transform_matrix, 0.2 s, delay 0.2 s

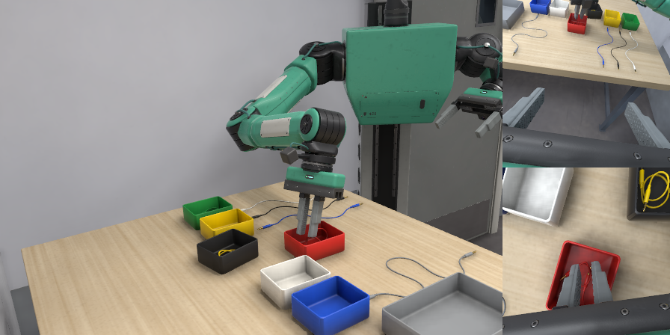R 771 -287 50, 29 -17 -94, -49 -87 1, 15. L 446 93 171, 46 -71 -54, -84 -55 0, 110. Camera 1638 -281 467, -94 -12 -31, -11 99 -6
right matrix: 0.822 -0.488 0.294 0.771 -0.457 -0.873 -0.172 -0.287 0.340 0.007 -0.940 0.050; gripper: 0.015
left matrix: 0.297 -0.835 0.463 0.446 -0.447 -0.550 -0.706 0.093 0.844 0.003 -0.536 0.171; gripper: 0.110

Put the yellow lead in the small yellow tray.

right matrix: 0.899 -0.292 0.326 0.765 -0.273 -0.956 -0.103 -0.298 0.342 0.004 -0.940 0.108
left matrix: 0.296 -0.835 0.464 0.445 -0.447 -0.550 -0.705 0.093 0.844 0.002 -0.536 0.171
